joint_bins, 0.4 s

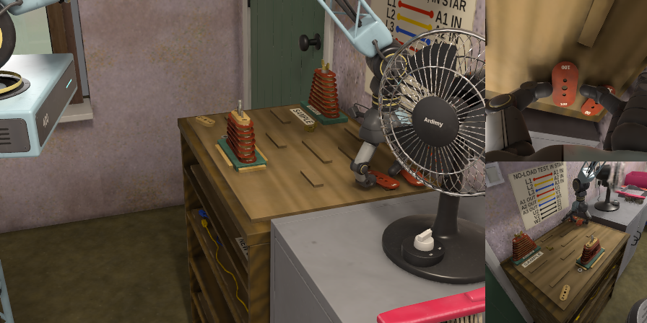R joints -21 62 -14 80 22 38 -33, 835 179 22, 4 3 -100, 86 51 5, 45, tips 0 -35 158, 30 125 157, 0 34 160, -30 125 157. Torso joints 646. Camera 443 -1026 642, 6 90 -42, 100 -7 -1

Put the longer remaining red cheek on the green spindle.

128 128 128 128 128 128 128 61 128 132 128 128 128 128 128 123 128 128 128 128 128
